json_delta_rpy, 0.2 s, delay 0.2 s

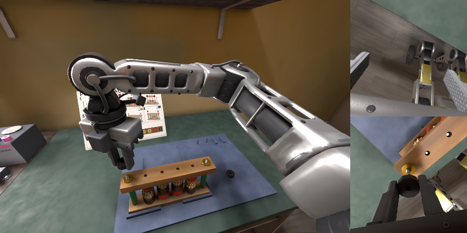R 367 -32 962, 0 0 -100, -71 -71 0, 29. L 289 281 1016, 0 0 -100, 0 -100 0, 110. Base. Camera 119 -43 1216, 76 -41 -51, -48 -88 0

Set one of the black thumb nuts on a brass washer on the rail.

{"right": {"position": {"x": -0.5, "y": 0.3, "z": -8.0}, "grip": 0.21}}
